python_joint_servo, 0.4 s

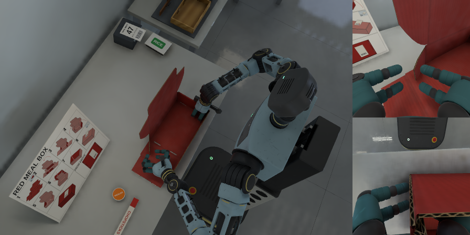R joints 28 39 -68 115 40 -87 -24, 324 -111 3, 1 3 -100, -1 100 3, 5, tips 19 -10 107, 19 12 111, -19 11 111, -19 -9 108. L joints -38 58 -11 125 -21 -13 145, 405 226 84, 80 -38 -46, -47 -88 -10, 29, tips 19 22 109, 19 -23 109, -19 -22 109, -19 22 109. Torso joints 742. Base. Camera 229 621 1594, 10 -37 -92, -85 -51 11
right.servo_j([0.485, 0.679, -1.191, 2.001, 0.693, -1.515, -0.419])
right.gripper.move(0.005)
right.move_thumb(0.019, -0.010, 0.107)
right.move_index(0.019, 0.012, 0.111)
right.move_middle(-0.019, 0.011, 0.111)
right.move_ring(-0.019, -0.009, 0.108)
left.servo_j([-0.664, 1.008, -0.184, 2.181, -0.366, -0.220, 2.531])
left.gripper.move(0.029)
left.move_thumb(0.019, 0.022, 0.109)
left.move_index(0.019, -0.023, 0.109)
left.move_middle(-0.019, -0.022, 0.109)
left.move_ring(-0.019, 0.022, 0.109)
torso.move(0.742)
base.move(0.000, 0.000, 0.000)

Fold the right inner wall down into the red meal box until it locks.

right.servo_j([0.515, 0.589, -1.252, 1.919, 0.629, -1.622, -0.384])
right.gripper.move(0.000)
right.move_thumb(0.019, -0.009, 0.107)
right.move_index(0.019, 0.005, 0.106)
right.move_middle(-0.019, 0.002, 0.106)
right.move_ring(-0.019, -0.008, 0.107)
left.servo_j([-0.661, 1.017, -0.183, 2.183, -0.358, -0.222, 2.535])
left.move_index(0.019, -0.022, 0.109)
left.move_middle(-0.019, -0.022, 0.108)
left.move_ring(-0.019, 0.022, 0.108)
torso.move(0.740)
